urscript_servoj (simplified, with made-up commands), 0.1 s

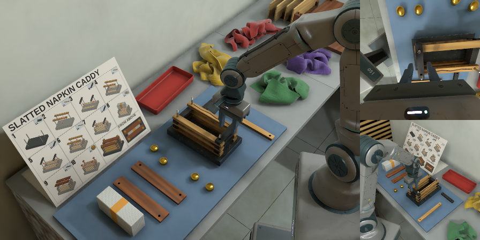R joints 45 12 30 127 -9 42 -74, 413 -113 138, 1 1 -100, 91 -42 0, 36. Torso joints 502. Base. Camera 350 760 1091, 17 -66 -73, -97 -24 0
servoj([0.7924, 0.2169, 0.5264, 2.2246, -0.1510, 0.7290, -1.2972])
rq_move(172)
set_torso([0.502])
set_base([0.000, 0.000, 0.0000])

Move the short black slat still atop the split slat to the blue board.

servoj([0.7853, 0.2627, 0.5300, 2.2457, -0.1998, 0.6698, -1.2466])
